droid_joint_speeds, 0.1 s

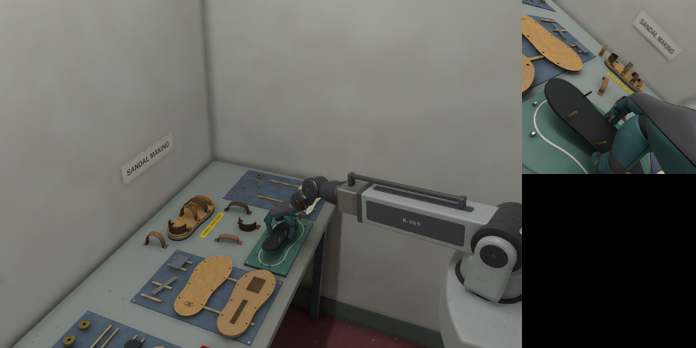R joints 19 80 52 16 -46 -26, 657 -154 854, 0 0 -100, 100 0 0, 56, tips 15 10 123, 25 79 123, 6 82 123, -8 28 64, -17 31 57. Torso joints 646. Base. Camera 262 911 1758, 34 -79 -51, -92 -40 0

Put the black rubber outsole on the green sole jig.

[-0.17, -0.08, -0.020, -0.64, 0.27, 0.28, 0.56, 0.000, 0.000, 0.000, 0.000, 0.000, 0.000, 0.000, 0.000, 0.000, 0.000, 0.000, 0.000, 0.000, 0.000, 0.000, 0.000, 0.000, 0.000, 0.00]
